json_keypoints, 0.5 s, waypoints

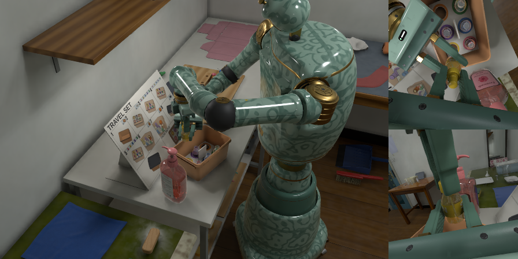R 454 29 944, 26 97 1, 97 -26 0, 30. L 451 22 987, -1 1 -100, -18 98 1, 22. Base. Camera 559 1159 1898, -10 -77 -63, -99 14 -2
{"right": {"points": [422.3, -87.2, 943.6, 429.3, 35.1, 944.3, 477.7, 22.1, 944.2]}, "left": {"points": [452.4, 20.4, 1107.3, 447.6, 42.4, 987.5, 455.1, 0.7, 987.1]}, "base": [0.0, 0.0, 0.000]}

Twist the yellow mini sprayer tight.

{"right": {"points": [421.4, -86.9, 943.4, 433.2, 34.2, 944.1, 472.2, 23.6, 944.0]}, "left": {"points": [452.7, 20.3, 1107.4, 449.2, 37.5, 987.6, 455.0, 5.2, 987.3]}, "base": [0.2, -0.2, 0.000]}
